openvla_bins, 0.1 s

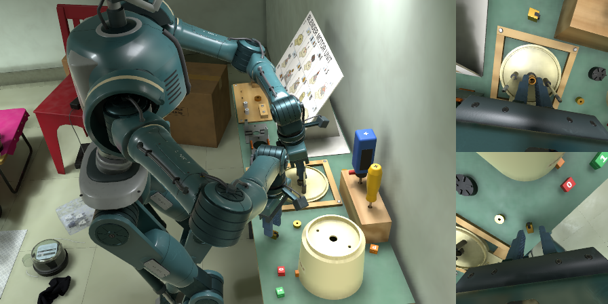R 107 178 1181, 7 78 63, -54 56 -63, 30. L 197 54 1311, 27 73 62, 7 63 -77, 15. Base. Camera 1734, -7 -77 -63

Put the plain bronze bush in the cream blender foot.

128 128 128 128 128 128 69 128 130 129 128 128 128 0 128 128 128
